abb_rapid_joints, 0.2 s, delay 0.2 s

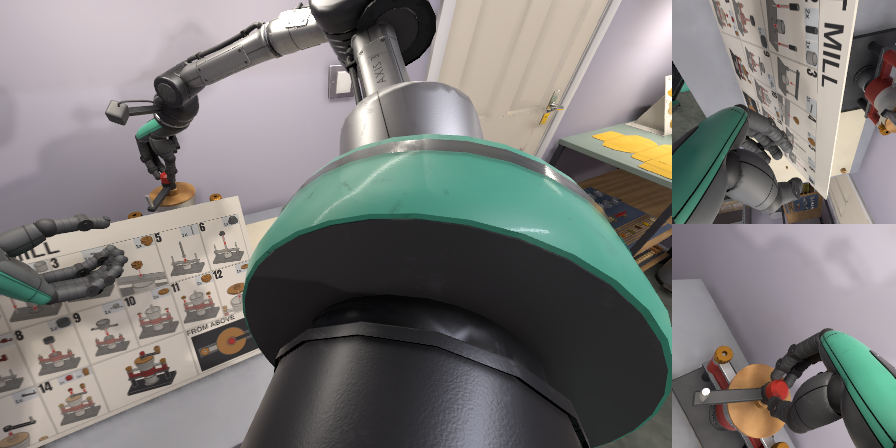R joints -27 122 3 83 113 -30 18, 541 -524 234, 2 1 -100, 97 -25 2, 15, tips 15 30 124, 24 60 125, 6 61 125, -10 43 56, -22 42 51. L joints 82 -4 -75 66 103 -68 140, 419 -286 283, -27 -95 -17, 1 -18 98, 30, tips 15 -24 124, 21 -69 126, 4 -69 125, -12 -70 122, -28 -72 109. Torso joints 335. Base. Head -73 38. Camera 44 -83 564, 20 -76 -62, -96 -29 4
T_ROB_R: MoveAbsJ [-27.1,122.2,3.4,83.2,112.9,-29.7,17.9], vmax, fine, tool0;
T_ROB_R: g_MoveTo 15.3;
T_ROB_R: Set_thumb [15.0,30.4,124.0];
T_ROB_R: Set_index [24.5,60.3,125.4];
T_ROB_R: Set_middle [6.3,61.0,125.3];
T_ROB_R: Set_ring [-10.3,43.0,55.7];
T_ROB_R: Set_little [-21.9,41.6,51.2];
T_ROB_L: MoveAbsJ [81.9,-4.1,-74.8,66.2,103.2,-67.9,140.0], vmax, fine, tool0;
T_ROB_L: g_MoveTo 29.7;
T_ROB_L: Set_thumb [15.3,-24.3,124.3];
T_ROB_L: Set_index [20.9,-69.2,125.6];
T_ROB_L: Set_middle [4.1,-68.9,125.4];
T_ROB_L: Set_ring [-12.4,-69.8,121.7];
T_ROB_L: Set_little [-27.5,-72.0,109.1];
Set_torso [335.4];
Set_base [0.0,0.0,0.0];
Set_head [-73.3,37.8];

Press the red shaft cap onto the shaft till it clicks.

T_ROB_R: MoveAbsJ [-27.7,122.1,3.6,83.0,112.8,-29.3,17.9], vmax, fine, tool0;
T_ROB_R: g_MoveTo 0.5;
T_ROB_R: Set_thumb [17.7,52.9,116.1];
T_ROB_R: Set_index [21.7,47.7,120.6];
T_ROB_R: Set_middle [6.0,50.0,120.2];
T_ROB_R: Set_ring [-10.5,43.3,55.2];
T_ROB_R: Set_little [-21.1,40.6,52.1];
T_ROB_L: MoveAbsJ [81.9,-4.2,-74.8,65.9,103.2,-68.0,139.9], vmax, fine, tool0;
T_ROB_L: g_MoveTo 29.9;
T_ROB_L: Set_thumb [15.2,-24.4,124.0];
T_ROB_L: Set_index [20.9,-68.4,125.1];
T_ROB_L: Set_little [-27.5,-71.9,109.1];
Set_base [-0.1,0.0,0.0];
